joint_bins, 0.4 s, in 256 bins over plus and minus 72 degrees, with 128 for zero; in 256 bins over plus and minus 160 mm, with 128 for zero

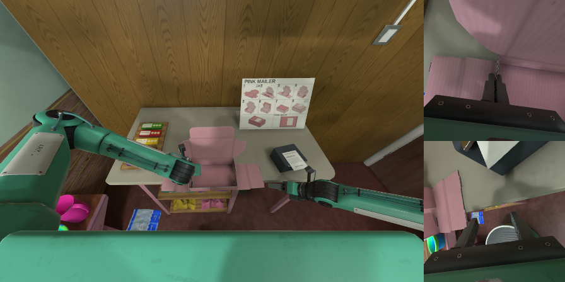R joints 39 81 -89 124 39 -17 71, 398 -312 838, 42 47 -77, 2 -86 -52, 64. L joints 80 31 -118 126 32 -79 112, 467 102 893, 51 1 -86, 2 -100 0, 2. Torso joints 720. Base. Head 0 50. Camera 130 -2 1506, 64 0 -77, 0 -100 0

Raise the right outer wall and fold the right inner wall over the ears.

130 124 123 124 120 131 137 147 128 128 128 128 128 128 128 0 128 128 128 128 128 128
